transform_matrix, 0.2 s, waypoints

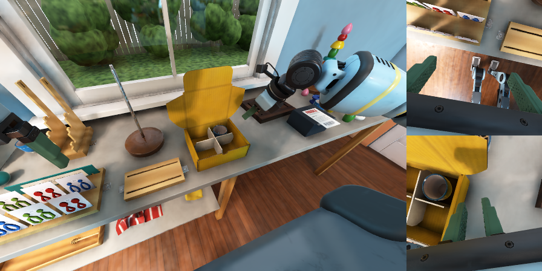R 549 -326 117, 42 24 -87, 47 -88 -1, 24. L 441 228 215, 0 0 -100, 0 -100 0, 110. Base. Head -20 46. Camera 221 -28 424, 66 -24 -72, -34 -94 0
right matrix: 0.773 0.474 0.421 0.549 0.408 -0.880 0.241 -0.326 0.485 -0.015 -0.874 0.117; gripper: 0.024
left matrix: 1.000 0.001 0.002 0.441 0.001 -1.000 -0.001 0.228 0.002 0.001 -1.000 0.215; gripper: 0.110
base: 0.000 0.000 0.000
head: -0.351 0.799

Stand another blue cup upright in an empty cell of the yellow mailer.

right matrix: 0.645 0.667 0.373 0.580 0.567 -0.745 0.352 -0.364 0.512 -0.015 -0.859 0.112
left matrix: 1.000 0.001 0.001 0.442 0.001 -1.000 0.000 0.228 0.001 0.000 -1.000 0.215
head: -0.349 0.799
